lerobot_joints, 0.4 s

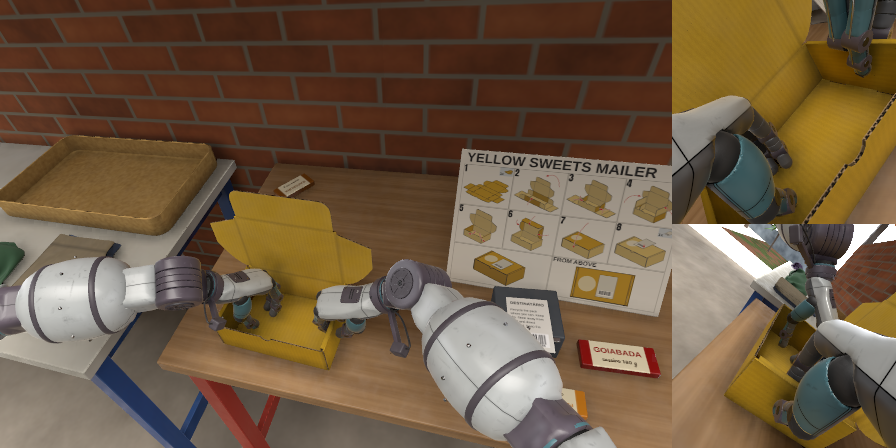R joints 79 51 -70 96 110 -50 -66, 685 -124 55, 9 24 -97, 2 97 24, 0, tips 22 49 151, 24 73 154, 9 56 79. L joints 84 42 -80 107 39 -59 46, 704 58 23, 1 1 -100, -90 44 0, 26, tips 19 -35 153, 29 -80 154, 6 -83 155. Torso joints 471. Base. Camera 239 -357 835, 66 28 -69, 28 -95 -12
{"right_j1.pos": 78.9, "right_j2.pos": 50.6, "right_j3.pos": -69.7, "right_j4.pos": 95.6, "right_j5.pos": 110.4, "right_j6.pos": -50.2, "right_j7.pos": -65.7, "right_grip.pos": 0, "right_thumb_x.pos": 22.1, "right_thumb_y.pos": 48.7, "right_thumb_z.pos": 150.9, "right_index_x.pos": 24.2, "right_index_y.pos": 72.7, "right_index_z.pos": 153.8, "right_middle_x.pos": 9.1, "right_middle_y.pos": 55.7, "right_middle_z.pos": 78.9, "left_j1.pos": 83.6, "left_j2.pos": 42.1, "left_j3.pos": -80.4, "left_j4.pos": 107.4, "left_j5.pos": 39.3, "left_j6.pos": -58.6, "left_j7.pos": 46.0, "left_grip.pos": 22, "left_thumb_x.pos": 18.7, "left_thumb_y.pos": -34.6, "left_thumb_z.pos": 152.7, "left_index_x.pos": 29.5, "left_index_y.pos": -79.9, "left_index_z.pos": 154.0, "left_middle_x.pos": 5.7, "left_middle_y.pos": -83.0, "left_middle_z.pos": 154.7, "t1.pos": 471.2, "forward.pos": 0.0, "left.pos": 0.0, "turn_left.pos": 0.0}

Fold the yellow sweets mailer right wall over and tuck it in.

{"right_j1.pos": 79.6, "right_j2.pos": 48.8, "right_j3.pos": -71.2, "right_j4.pos": 93.2, "right_j5.pos": 108.3, "right_j6.pos": -51.7, "right_j7.pos": -63.8, "right_grip.pos": 0, "right_thumb_x.pos": 23.6, "right_thumb_y.pos": 54.7, "right_thumb_z.pos": 149.5, "right_index_x.pos": 25.8, "right_index_y.pos": 62.0, "right_index_z.pos": 150.6, "right_middle_x.pos": 9.0, "right_middle_y.pos": 55.8, "right_middle_z.pos": 79.5, "left_j1.pos": 82.5, "left_j2.pos": 41.8, "left_j3.pos": -80.9, "left_j4.pos": 106.2, "left_j5.pos": 37.9, "left_j6.pos": -57.4, "left_j7.pos": 46.2, "left_grip.pos": 23, "left_thumb_x.pos": 21.7, "left_thumb_y.pos": -34.1, "left_thumb_z.pos": 153.5, "left_index_x.pos": 29.6, "left_index_y.pos": -82.5, "left_index_z.pos": 154.9, "left_middle_x.pos": 5.7, "left_middle_y.pos": -83.2, "left_middle_z.pos": 154.9, "t1.pos": 469.4, "forward.pos": 0.0, "left.pos": 0.0, "turn_left.pos": 0.0}
